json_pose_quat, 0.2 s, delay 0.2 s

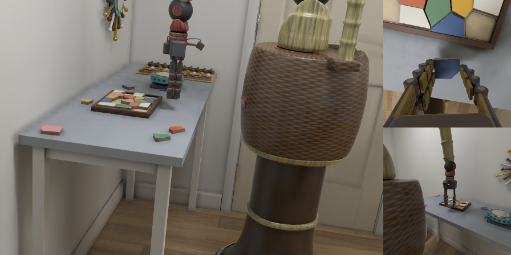R 419 -156 68, 0 0 -100, -1 -100 0, 47. Base. Camera 601 1467 457, -15 -94 -30, -99 13 10
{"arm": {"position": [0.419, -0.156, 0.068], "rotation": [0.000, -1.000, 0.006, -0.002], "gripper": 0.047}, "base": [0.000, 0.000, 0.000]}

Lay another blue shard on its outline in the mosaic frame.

{"arm": {"position": [0.463, -0.120, 0.072], "rotation": [-0.001, -0.972, -0.234, 0.000], "gripper": 0.045}}
